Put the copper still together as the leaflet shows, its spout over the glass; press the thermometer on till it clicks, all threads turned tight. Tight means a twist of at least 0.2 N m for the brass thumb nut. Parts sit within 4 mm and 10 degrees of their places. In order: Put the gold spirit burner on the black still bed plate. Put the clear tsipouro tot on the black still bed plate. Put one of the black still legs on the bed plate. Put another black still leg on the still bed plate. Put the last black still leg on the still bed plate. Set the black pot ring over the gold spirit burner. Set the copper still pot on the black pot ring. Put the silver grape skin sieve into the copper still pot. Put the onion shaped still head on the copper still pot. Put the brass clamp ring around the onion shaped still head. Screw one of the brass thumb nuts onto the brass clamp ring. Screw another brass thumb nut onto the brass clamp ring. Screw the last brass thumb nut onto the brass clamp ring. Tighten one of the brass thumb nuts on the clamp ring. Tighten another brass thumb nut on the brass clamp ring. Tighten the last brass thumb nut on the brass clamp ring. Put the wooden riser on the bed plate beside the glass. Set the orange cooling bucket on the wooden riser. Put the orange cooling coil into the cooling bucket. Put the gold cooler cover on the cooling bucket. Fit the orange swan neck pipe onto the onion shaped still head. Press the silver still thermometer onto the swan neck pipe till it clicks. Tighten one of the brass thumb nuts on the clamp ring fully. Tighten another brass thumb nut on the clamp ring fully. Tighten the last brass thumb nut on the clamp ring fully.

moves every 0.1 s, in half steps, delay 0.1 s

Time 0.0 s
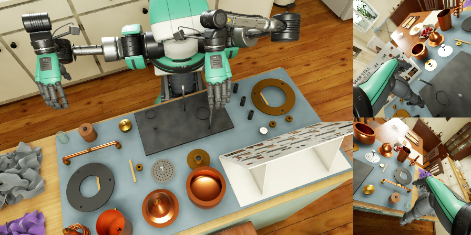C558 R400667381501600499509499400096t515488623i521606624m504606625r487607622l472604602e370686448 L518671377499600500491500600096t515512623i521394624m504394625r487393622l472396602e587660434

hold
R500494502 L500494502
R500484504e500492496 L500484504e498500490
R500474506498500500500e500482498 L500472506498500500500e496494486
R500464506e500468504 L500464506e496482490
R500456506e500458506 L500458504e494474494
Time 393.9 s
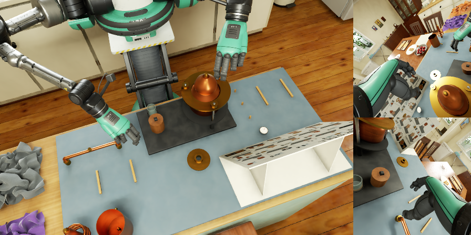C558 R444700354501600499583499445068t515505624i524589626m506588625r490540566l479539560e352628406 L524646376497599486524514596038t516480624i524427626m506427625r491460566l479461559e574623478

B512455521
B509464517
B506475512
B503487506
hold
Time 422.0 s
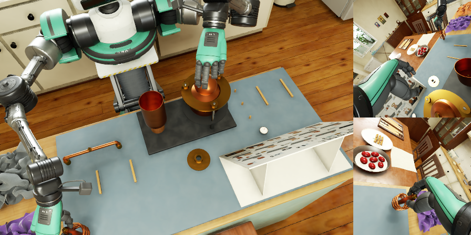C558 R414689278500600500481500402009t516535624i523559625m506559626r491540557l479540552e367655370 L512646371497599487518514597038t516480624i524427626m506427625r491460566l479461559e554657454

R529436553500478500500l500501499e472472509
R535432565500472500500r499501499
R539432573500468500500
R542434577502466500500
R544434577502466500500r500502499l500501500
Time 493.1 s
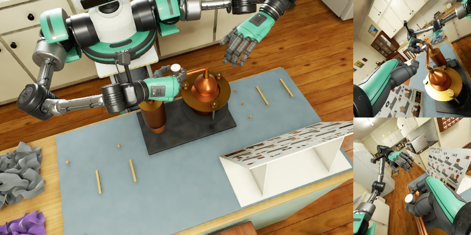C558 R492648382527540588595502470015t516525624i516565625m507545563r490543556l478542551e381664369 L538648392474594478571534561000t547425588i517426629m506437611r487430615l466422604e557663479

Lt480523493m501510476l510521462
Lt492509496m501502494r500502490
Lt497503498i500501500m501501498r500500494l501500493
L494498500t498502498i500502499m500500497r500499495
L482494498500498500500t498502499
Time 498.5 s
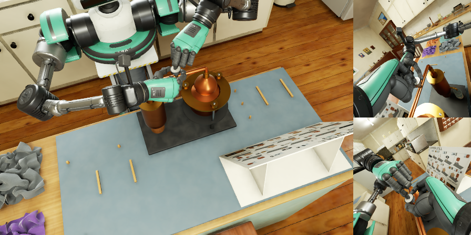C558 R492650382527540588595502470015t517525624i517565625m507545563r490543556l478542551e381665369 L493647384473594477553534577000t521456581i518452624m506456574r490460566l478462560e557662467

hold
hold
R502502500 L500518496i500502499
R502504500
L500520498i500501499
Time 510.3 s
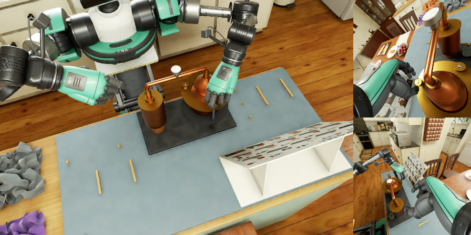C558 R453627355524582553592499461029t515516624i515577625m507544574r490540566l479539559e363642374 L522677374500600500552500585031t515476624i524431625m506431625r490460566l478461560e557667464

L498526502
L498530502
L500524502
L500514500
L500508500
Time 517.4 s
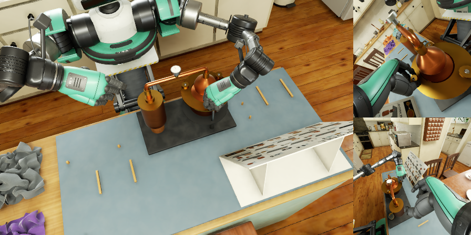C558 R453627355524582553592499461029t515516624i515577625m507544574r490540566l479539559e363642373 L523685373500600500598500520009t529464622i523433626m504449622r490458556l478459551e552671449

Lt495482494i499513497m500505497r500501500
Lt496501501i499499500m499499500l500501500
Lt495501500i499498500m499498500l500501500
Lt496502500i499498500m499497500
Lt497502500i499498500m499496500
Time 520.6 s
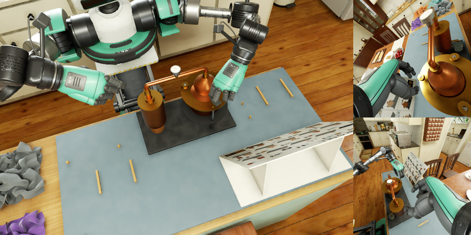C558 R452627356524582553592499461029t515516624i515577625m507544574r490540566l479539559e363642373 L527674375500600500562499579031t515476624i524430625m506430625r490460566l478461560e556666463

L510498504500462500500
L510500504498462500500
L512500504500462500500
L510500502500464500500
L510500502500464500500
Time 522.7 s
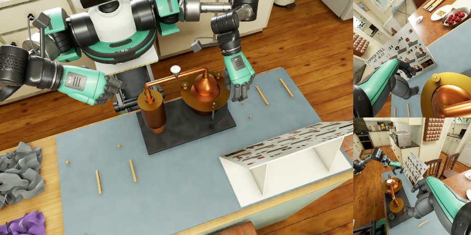C558 R452627356524582553592499461029t515516624i515577625m507544574r490540566l479539559e363642374 L536674377501600500458500591031t515476624i524430625m506430625r490460566l478461560e557663470

B487510500
B477517500
B470523500
B466527500
B467527499
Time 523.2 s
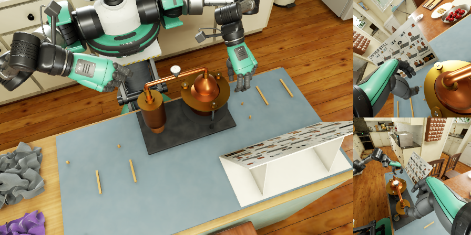C558 R457627368524581553592499461029t515516624i515577625m507544574r490540566l479539559e367642384 L541674390501600500458500591031t515476624i524430625m506430625r490460566l478461560e561663480

B471523499
B478517500
B487510500
hold
hold
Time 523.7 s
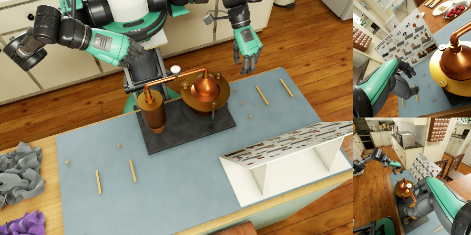C558 R463626384524582552592499460029t515516624i515577625m507544574r490540566l479539559e373642401 L547674405501600500458501591031t515476624i524430625m506430625r490460566l478461560e567663496

hold
hold
hold
hold
hold
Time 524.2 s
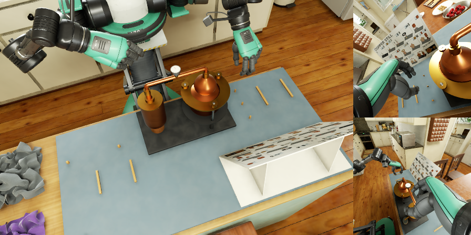C558 R462626383524582553592499460029t515516624i515577625m507544574r490540566l479539559e373642401 L546674404501600500458500591031t515476624i524430625m506430625r490460566l478461560e567663496

hold
L496500498500496500500
L492498502500488500500
L484498504500478500500
L478500502500472500500
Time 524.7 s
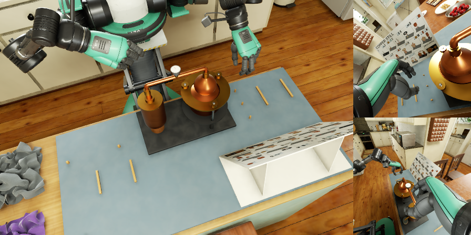C558 R462627382524582553592499460029t515516624i515577625m507544574r490540566l479539559e373642401 L545674404501600500453500588031t515476624i524430625m506430625r490460566l478461560e567663495

L474500501500466500500
L472500501500462500500
L472500501500462500500e491492456
L472500501500462500500e489480458
L472500501500462500500e487470460
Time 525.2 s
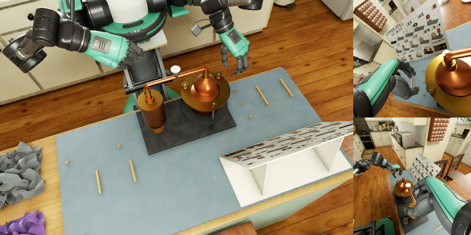C558 R462627382524582553592499460029t515516624i515577625m507544574r490540566l479539559e373642401 L538674404500600500426500568031t515476624i524430625m506430625r490460566l478461560e565663485

L472502501500462500500e489452472
L472506501500464500500e486434480
Re502500500 L474506501500464502500e482432484
L478508502500466502500e478438482
L480510502500468500500e480448484
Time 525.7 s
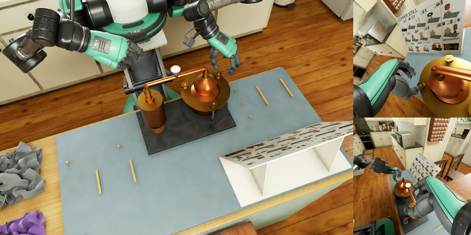C558 R462627382524582553592499460029t515516624i515577625m507544574r490540566l479539559e373642401 L530676405500600500408500538031t515476624i524430625m506430625r490460566l478461560e562649478

L486506502500476500500e484462488
L492504502500486500500e490480492
L496502502500494500500e496490498
hold
hold
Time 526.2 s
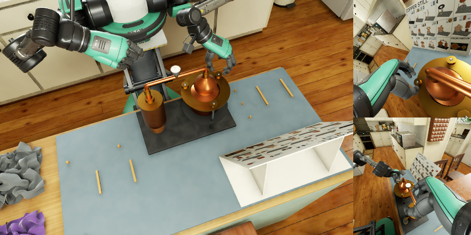C558 R462627382524582553592499460029t515516624i515577625m507544574r490540566l479539559e373642401 L528677405500600500403501523031t515476624i524430625m506430625r490460566l478461560e558640475

hold
L500498500
hold
L498498500
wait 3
L500504500500506502500
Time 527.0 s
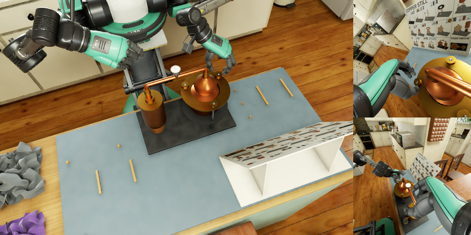C558 R462627382524582553592499460029t515516624i515577625m507544574r490540566l479539559e373642401 L527677405500600500403500523031t515476624i524430625m506430625r490460566l478461560e558640475

L500508500502512502500e504496512
L500514502502516500500e506494518
L500518502500518500500e506492522
L500522502500514500500e506494520
L500520502e504496512
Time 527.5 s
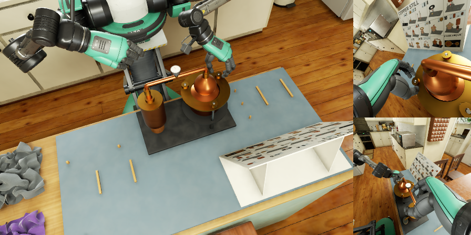C558 R462627382524582553592499460029t515516624i515577625m507544574r490540566l479539559e373642401 L528681405500600501406499535031t515476624i524430625m506430625r490460566l478461560e559639478

L500516500e502500504
L500510500
L500506500
hold
hold
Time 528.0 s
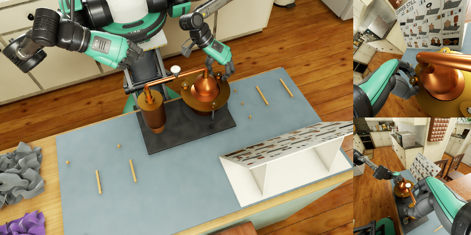C558 R462627382524582553592499460029t515516624i515577625m507544574r490540566l479539559e373642401 L528684405500600501407500536031t515476624i524430625m506430625r490460566l478461560e560639480

hold
Lt500495500i500505500m500505500
hold
Lt500495500i500505500m500505500
Lt500496500i500505500m500501500
Lt500496500i500505500m500499500
Lt501492498i499504499m500505498r500500499
Lt503473489i498513495m499515494r500500497l501500498
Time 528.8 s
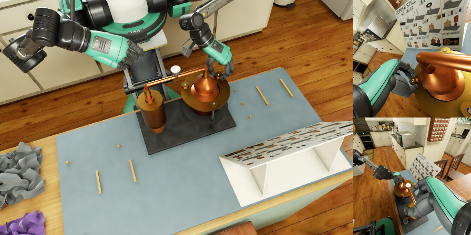C558 R462627382524582553592499460029t515516624i515577625m507544574r490540566l479539559e373642401 L528684405500600501407499536021t515471625i524436626m506433626r490460566l478461560e560639480

Lt504462482i497519492m499521491
L500498500500526500500t504464482m499519491r500500497l501500497
L500498500500570502500t504464482i496519492m499519491r500500497
L500498500498600502500t504460478i496522491m500521490r500500497l500500498
L500498500498610500500t502457475i495524490m501524488r500500497l500500498e528546593
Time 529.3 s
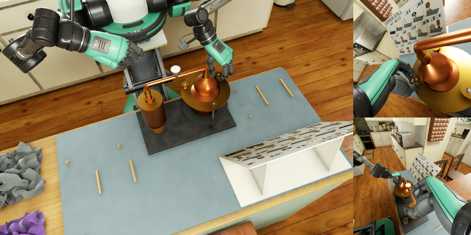C558 R462627382524582553592499460029t515516624i515577625m507544574r490540566l479539559e373642401 L527684405499600501424498565015t520467623i524438625m504437624r490460562l479460556e562642485

L500498500498586500500t500453470i495526488m500524487r500500497l500500498
L496498498498542500500l500499498
Lt495455471i494526487r500499497l500499498
Lt493456471l500499498
Lt491459475i496523489m500520489l500499498
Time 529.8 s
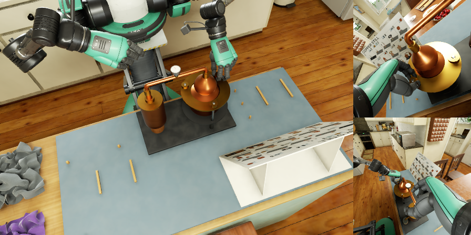C558 R462627382524582553592499460029t515516624i515577625m507544574r490540566l479539559e373642401 L528684405500600500464500593011t526465623i524439625m505439624r490459558l478459553e566649499

Lt496477491i498512496m500511495l500500499
Lt501500500i501500500m499501500r500501501l500500501
Lt502501499i502499500m498502499
Lt502501499i502498500m500501499
Lt501501500i501498500m500500499
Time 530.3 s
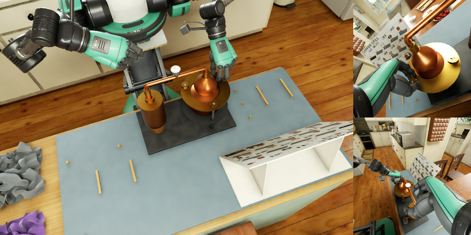C558 R462627382524582553592499460029t515516624i515577625m507544574r490540566l479539559e373642401 L527684405500600500464500593016t525468623i523438625m505436625r490460558l478459553e566649499

Lt500502500i501497500m500499499
Lt495510501i500491500m500492500r500500503l501501502
Lt492509501i500493500m501491500r500500504l501501504
Lt492507501m501493501r500501503l500500503
Lt494502501i500499501m501499501r500500502l500500503
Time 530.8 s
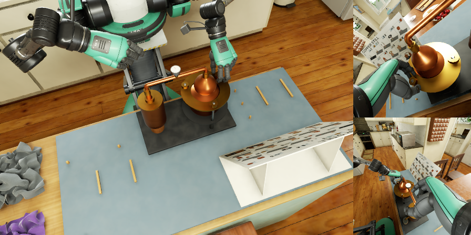C558 R462627382524582553592499460029t515516624i515577625m507544574r490540566l479539559e373642401 L528684405500600500464500593033t520476624i524430625m505428625r490460561l479460556e566649499

Lr500500502
Lt498500500r500500502
Lr500500502l500500501
Lr500500502
Ll500501501
Lt500497499i499503499m500502499r500499501
L502500502t500488497i499507498m500506498r500499499l501501499
L502500502500476500500t500496499i500503499m500502499r500499500l501500500
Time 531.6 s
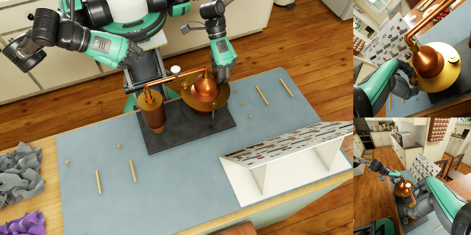C558 R462627382524582553592499460029t515516624i515577625m507544574r490540566l479539559e373642401 L528684405500600500464500593033t516477624i524430626m506429625r491460565l478461559e566649499

L500500502502432500500t500489498i500506499m500506499r500500499l500500499
L498498500502400500500t499505501i500497501m500498501r500500501l500500501e480452422
L498498498500390500500t499506502i500496501
L500498500500414498500t500507502
L500500500500458498500t500503501
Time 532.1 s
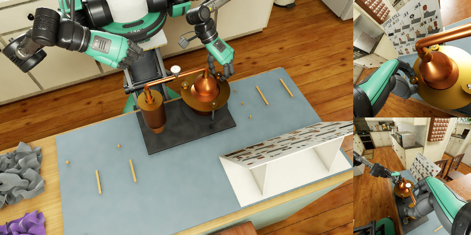C558 R462627382524582553592499460029t515516624i515577625m507544574r490540566l479539559e373642401 L528684406498600500415499553027t515474624i524432625m506432625r491460565l479461559e562642485

L502498502500488498500t501500500i500501500
Li500501500
Lt500493500i500505500m500504500
Lt500494500i500505500
Lt500494500i500505500m500505500
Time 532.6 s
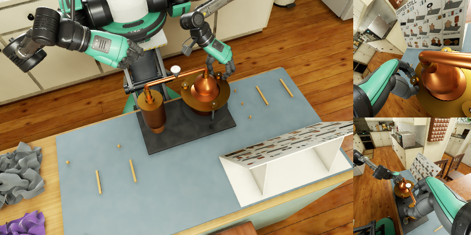C558 R463627383524582553592499460029t515516624i515577625m507544574r490540566l479539559e373642401 L528684406500600500407500536029t515475625i524432625m506431625r491460566l479461559e560640480

Lt500495500m500505500
Lt500500499i500500499m500505500
Lt501489497i499506498m500504498
Lt504469487i498516495m500513494r499500498l500500498
L498500500t505460481i497521493m499517491r500500497
L500500500500524500500l501500497e508502522
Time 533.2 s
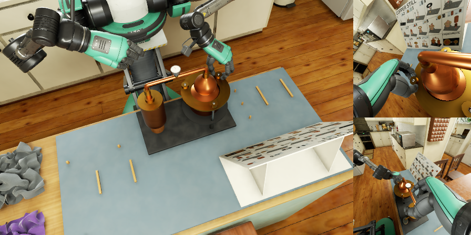C558 R462627382524582553592499460029t515516624i515577625m507544574r490540566l479539559e373642401 L528684406500600500407500537018t514470624i524436625m506437625r490460565l479461559e560640480

L500500500500568502500r500500497
L500500500500600502500t506460480i496521492m500517492r500500497l501499498
L500500500500612500500t504457476i496525490m500519490l500500498
L498500498498588500500t501453471i496529487m500519489r500500497l500500498
L496498496498542500500t497453470i495531485m501518489l500500498
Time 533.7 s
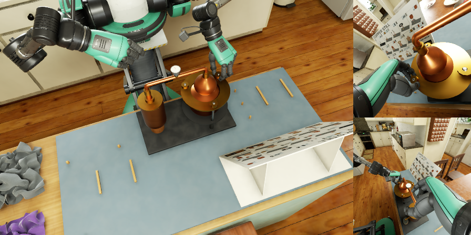C558 R463626383524582553592499460029t515516624i515577625m507544574r490540566l479539559e373642401 L528684406499600501448499585013t524466624i524435626m504441623r490460561l479460555e566648495

Lt495455471r500499497l500499498
Lt491454470m498517490l500499498
Lt490453469i495529486m497515492
Lt494473489i497516495m500508497
Lt505502500i501500500m507501499r500501501l500501501
